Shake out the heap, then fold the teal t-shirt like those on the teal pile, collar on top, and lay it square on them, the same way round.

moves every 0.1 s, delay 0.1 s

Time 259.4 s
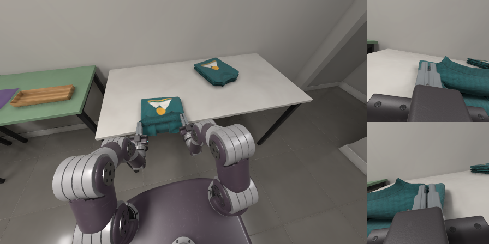C552 R501657389467469589594500535006e526608322 L438657372490468594599500511003e446609303

R503506489511500504500 L501506489512500501500
R502506490512500504500 L502506489512500501500
R502506491512500504500 L502506491512500502500
R502506491511500504500 L502506492511500502500
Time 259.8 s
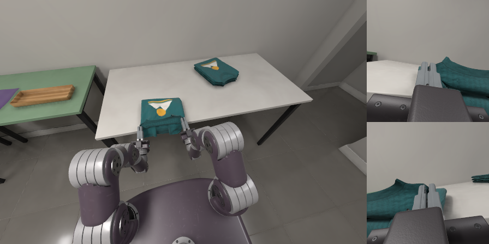C552 R503660384469452582594499535006e525621322 L439660367490452587599500511003e446621303

R502504493508500503500 L501504493509500501500
R502502495506500502500 L501502494506500500500
L500500497503500500500
R501500498501500501500e501501499 Le501505492
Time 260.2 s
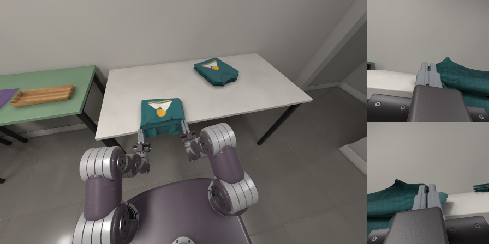C552 R503662381471441575594499535006e527631318 L440662364491440580599500510003e447632297

hold
R500499499
hold
hold
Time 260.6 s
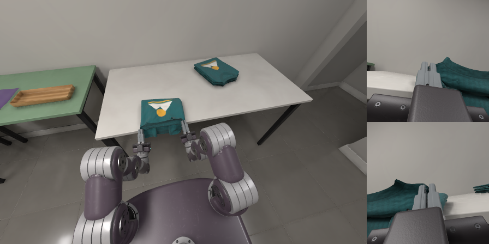C552 R503662381472440575594500535006e527632317 L440662364492440579599500510003e447633295

hold
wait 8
R501500498499500500510e502501494 L500500499500499500511
R501500497499500499516 L500500499499499500519
R501500497499500499500 L501500498
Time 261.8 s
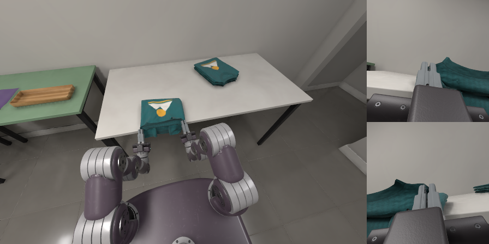C552 R503662381472440575594500535009e527632316 L440662364491440580599500511006e447633295

R501500497498500500500 L501500498498500500500
R500500498498500500500
R500501496498500499505 L500500498498500500505e499495504
R503505491494500497500 L502504493493501500500
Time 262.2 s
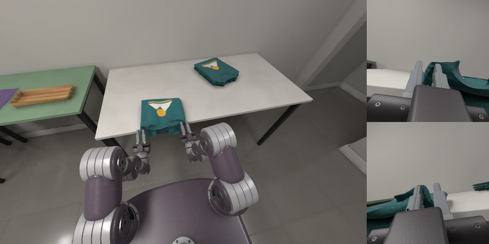C552 R503662380471442577594500535022e527631315 L440663364491442581599500511022e447632295

R505508485489500496500 L503507488487501499500
R506508482487500496500 L504508483485500498500
R505507482488500496506 L504507481486500498507
R504507483488499495500 L505507481487501499500
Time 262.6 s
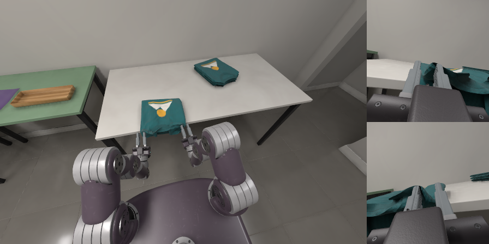C552 R505666375469455584594500535027e528626315 L441666360491455589599500511027e447625295

R504507482488499495505 L505506482487502499504
R504506479488498495500 L506506481487502499500
R503505478488498495504 L507506480488502499505
R502505477488498495500 L509506479488502499500
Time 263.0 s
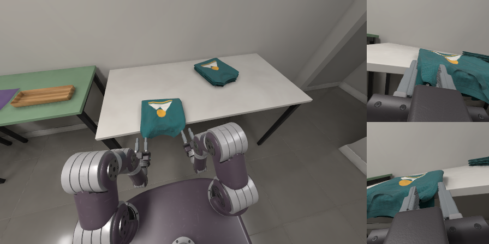C552 R507670367465473590593500537038e527617316 L443670352492474596600500509038e447616297

R502505478488498495503 L509505480488502499500
R501505481490499496500e499490499 L507504483490501500500e504489509
R501503486493499497500e497495498 L505503488493501500500e503493509
R500501492e495497507 L503502494e502497505
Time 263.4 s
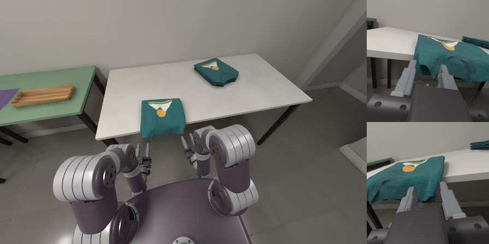C552 R508672359461491592592500539045e526610317 L446672344494491599600500506043e449611299

L501500497499500500503
hold
hold
hold
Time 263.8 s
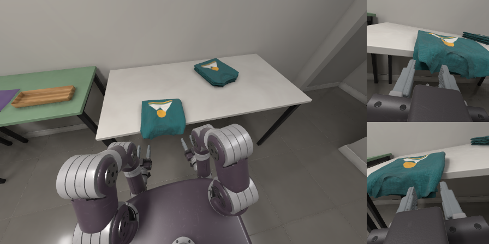C552 R508673357460495592592499540045e524610318 L447674343494495600600500506046e450610300

hold
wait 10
R500501500501501497500 L500500500500500503500
R499502501503502493506 L500502502500499508505
R498504502506502489500 L500504503501498513500e504508505
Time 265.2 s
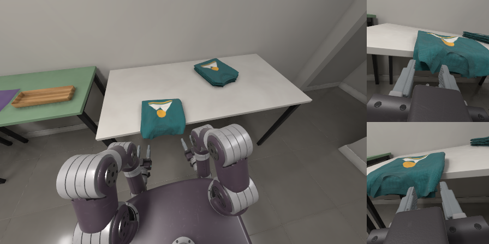C552 R507674357461495592592496539045e524611318 L447674343494495600600504506050e449611300

R498505502507502486504 L500505503501497516504
R498506502508503484500 L500506503500497517500
R498505502508503484504 L499505503500497517504
R498506502508503484500 L499506503500497518500
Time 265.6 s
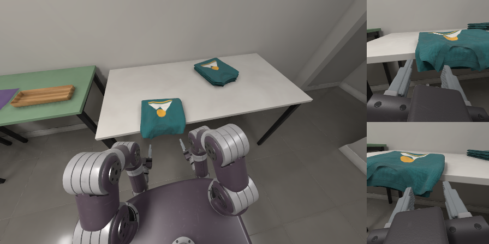C552 R507675358463493593590473534060e522612317 L447675345492492599596526510059e451613301

R498506503508503485504 L500506503501497518504
R498506503508503485500 L500506503501498517500
R498505502508503485504 L500505503500497517504
R498505502508503484500 L499505503500497517500
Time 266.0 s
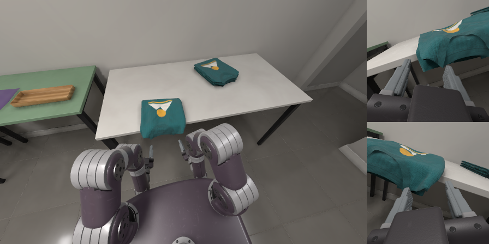C552 R506678360465490593583450525068e519617317 L446678346490489599585550514067e452617302

R498506502508503484504 L500506503500497517505
R497506502508503484500 L500506503501497517500
R497506502508503485504 L500505504501497518504
R497506502508503485500 L500505503500498518500
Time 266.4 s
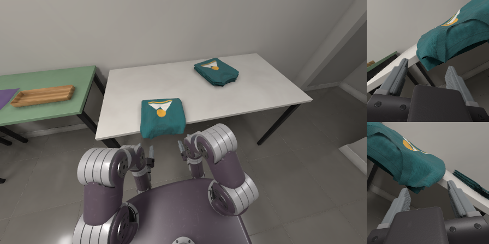C552 R504681361467486593570430514076e518621317 L446681348489485598569570519076e453622302

R498505502508503484504 L500505503500498518504
R498505502507503484500 L500506503500497517500
R497505502507503485504 L500506503501497517504
R497506502508503485500 L500505503501497517500
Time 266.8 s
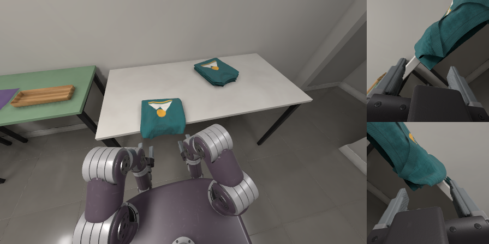C552 R503683362468483593552415502084e517626317 L446683350489482598548585521084e453626303

R497506502508503484505 L500505503500497517504
R498506502508503484500 L500506504500497517500
R498506502508503485504 L500506504500497517504
R497505503508503485500e504509494 L501505503500498518500e497509490
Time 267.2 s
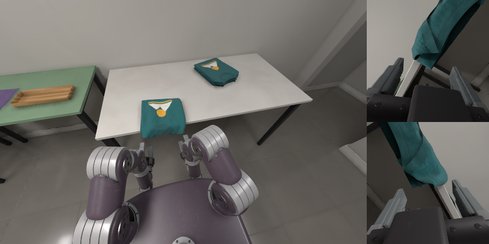C552 R502686363468479592531405489093e516630316 L446686352489478597524594523092e453630302

R497505502507503485500 L501505503501498517500
R498504501506502487500 L500504502501498514500
R498503501504501491500 L500503501500498510500e499505496
R499502500502501496500e502503497
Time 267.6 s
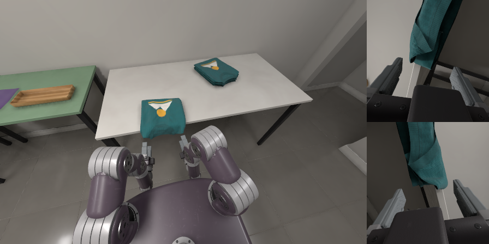C552 R501688365467476591511403479093e517634315 L446688353491475597501597525092e451634300

R500500499
hold
R500499499500500500500
R500499500 L500499501
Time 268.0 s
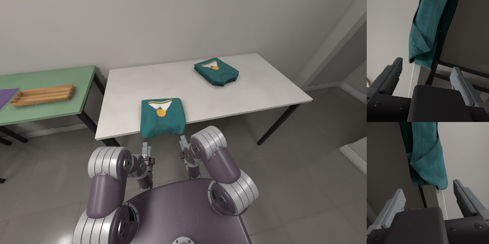C552 R501688365467476591509403478093e518634314 L446688353491476597498597524092e451634299

R499499503501500500500 L500498503501500500500
R498499506502500501500 L500497506503500501500
R496498510504500501500 L500496510504500501500
R494498513505500501500 L500494514505500500500
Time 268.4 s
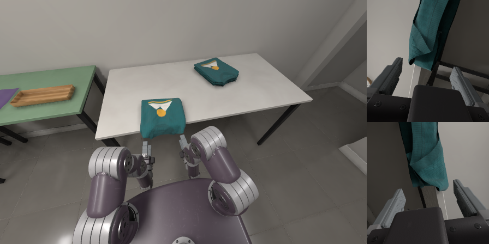C552 R500688367467474591509403476093e518635315 L446688355491473596497596527092e451635299

R494498515505500502500 L500493515506500500500
R495498514504499502500e511510488 L499493514506500501500e498507493
R495498514505499501500 L499492514506500501500
R494496514506500501500 L499491513506500501500
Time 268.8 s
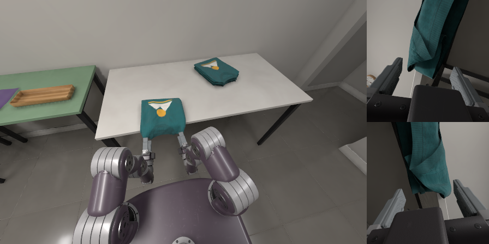C552 R498688373467466588512406469093e520639314 L446685361492465593497594535092e451637299

R495494514505500502500 L499492513506500501500
R496491513505500502500 L499493512506500500500
R496490512506500502500 L499492511506500500500
R496489512506500502500 L499492510506500501500
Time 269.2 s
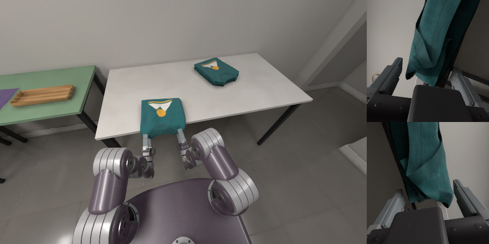C552 R495685379469458585514409461093e521643315 L445682367492457590496590543092e450640299

R496489513504500502500e502504502 L499492510504500501500e498506495
R496489513503500501500 L499493510503500500500
R496489510503500501500 L499492508
R498490506503500501500 L499493505502500500500
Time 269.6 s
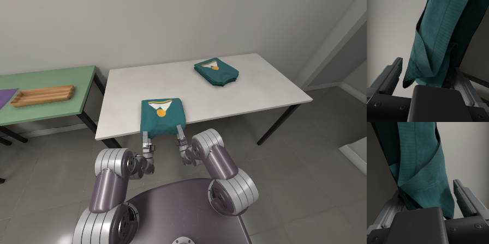C552 R494681385470452582516412455093e521645316 L445679372492451587495587549092e450643299

R501493497 L500494500
R504495489500500500500 L501496495
R505496484 L501496492
R505496484499500500500 L501496492499500500500
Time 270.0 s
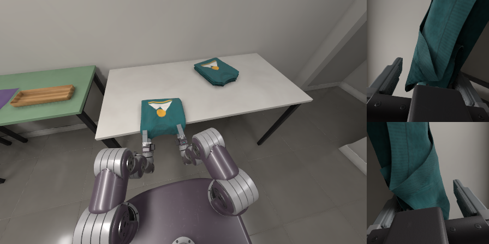C552 R494678383470451582517413454093e521643316 L445677371492450586495587550092e450642299

R504495487 L501495494e500494495
R503495491 L501496496499500500500
R501497495
hold
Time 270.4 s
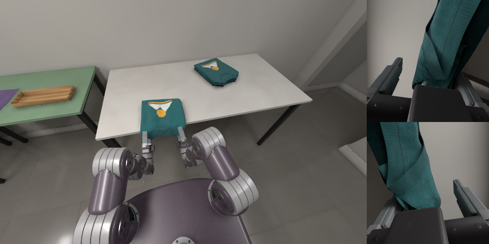C552 R496678378470452582517412455093e521641314 L445677370492451587495587548092e450640298

R500499499 L500499499
hold
R501498499500500500488 L500499499500500500488
L500499498
R500499499500500500475 L501500498500500500478
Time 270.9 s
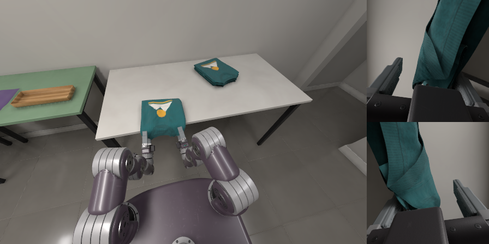C552 R496678378470452582517413454087e521640314 L445677369492451587495587548084e450640298

R500500498 L501500497
L500500497
L500500498
hold
